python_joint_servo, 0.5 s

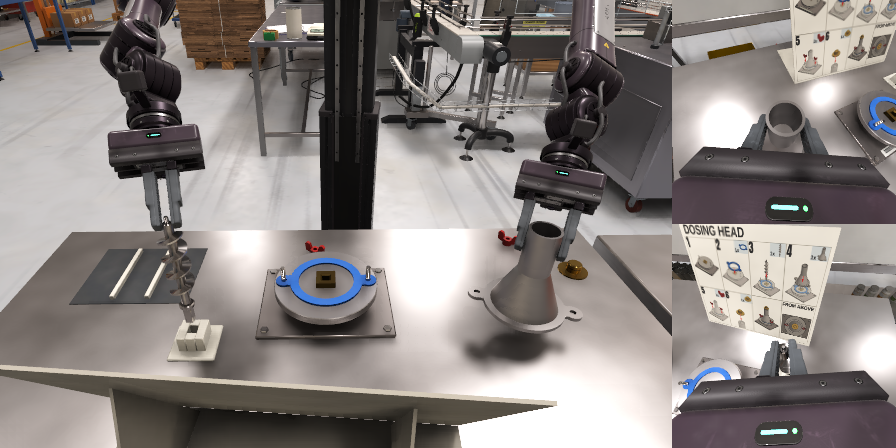R joints 24 31 -38 80 -22 -25 -136, 654 -140 1006, 70 33 -63, 43 -91 0, 12. L joints 2 57 -34 83 -10 -2 -128, 543 355 939, 73 -26 -63, -33 -94 0, 45. Torso joints 945. Base. Camera 1079 142 1296, -83 -13 -54, -15 99 0
right.servo_j([0.425, 0.542, -0.667, 1.389, -0.381, -0.436, -2.372])
right.gripper.move(0.012)
left.servo_j([0.039, 0.990, -0.596, 1.451, -0.175, -0.029, -2.232])
left.gripper.move(0.045)
torso.move(0.945)
base.move(0.000, 0.000, 0.000)

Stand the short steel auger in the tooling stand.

right.servo_j([0.436, 0.572, -0.643, 1.464, -0.436, -0.482, -2.320])
right.gripper.move(0.000)
left.servo_j([0.029, 1.011, -0.586, 1.479, -0.175, -0.033, -2.216])
left.gripper.move(0.035)
